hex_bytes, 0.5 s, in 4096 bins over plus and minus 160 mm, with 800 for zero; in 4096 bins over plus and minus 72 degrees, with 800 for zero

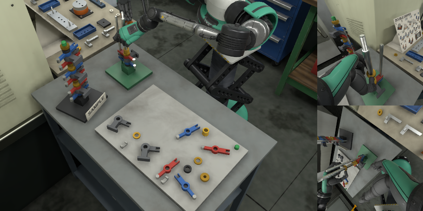R -140 832 1262, 51 17 -84, -42 90 -8, 96, tips 15 -12 123, 21 106 124, 4 106 125, -13 107 122, -28 104 102. L -154 871 1085, -21 88 43, 91 2 41, 15, tips 17 -25 107, 17 -66 109, 6 -44 64, -10 -42 58, -22 -41 53. Base. Camera 1079, -1 77 63, 100 1 0

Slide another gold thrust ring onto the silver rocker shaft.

8008008008008008000008008008008008008008008008008008008008008008006E480CA01800800800FF0800800800800800800800800800800800800800800800800800800
